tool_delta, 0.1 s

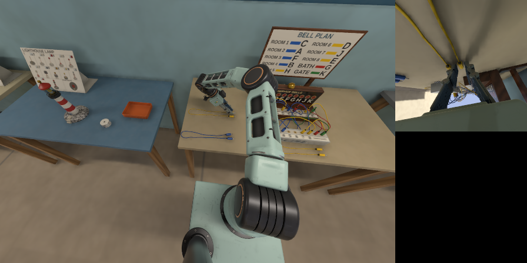R 218 661 597, 68 73 -8, 12 0 99, 22. Base. Camera 687, 0 84 55, 100 0 0

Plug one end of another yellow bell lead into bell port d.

R500500500500500500500 B500500500
